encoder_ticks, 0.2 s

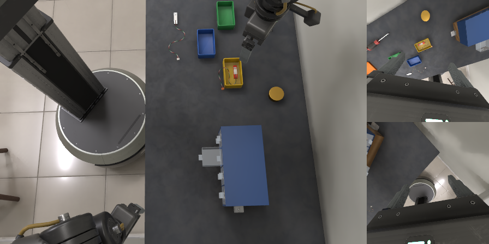R joints 87 33 -101 91 -75 -5 146, 558 -257 224, 6 2 -100, 4 -100 -2, 98. L joints 96 35 -100 89 -84 5 144, 564 288 308, 0 0 -100, 0 -100 0, 110. Torso joints 900. Camera 644 -117 961, -16 20 -97, 82 57 -2
3036,2428,904,3087,1196,1987,3705,98,3144,2445,910,3064,1095,2109,3689,110,900

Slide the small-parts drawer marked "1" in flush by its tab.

2996,2440,907,3178,1279,1865,3708,89,3142,2445,910,3063,1097,2107,3689,110,902
